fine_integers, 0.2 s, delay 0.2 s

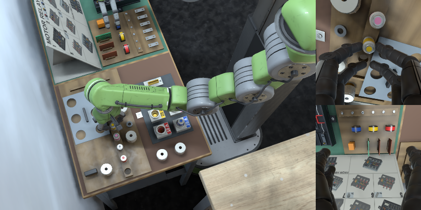R 415 -331 208, 0 0 -100, 0 100 0, 126, tips 18 -74 147, 18 74 147, -18 74 147, -18 -74 147. L 529 35 53, 0 0 -100, 97 26 0, 17, tips 19 17 146, 18 -16 146, -18 -10 144, -18 10 144. Base. Camera 513 488 1261, -13 -35 -93, -94 33 1
41516,-33067,20810,2,31385,-49,12610,1842,-7385,14667,1842,7366,14673,-1842,7366,14673,-1842,-7366,14673,52875,3523,5302,-19144,-24891,11,1720,1858,1716,14634,1842,-1604,14610,-1842,-981,14397,-1842,1027,14376,0,0,0

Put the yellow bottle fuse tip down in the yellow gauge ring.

41525,-33072,20806,2,31385,-58,12610,1842,-7381,14669,1842,7362,14675,-1842,7362,14674,-1842,-7362,14674,52876,3506,5782,-19143,-24890,6,246,1858,1204,14488,1842,-842,14316,-1842,-769,14360,-1842,812,14344,1,-5,-1
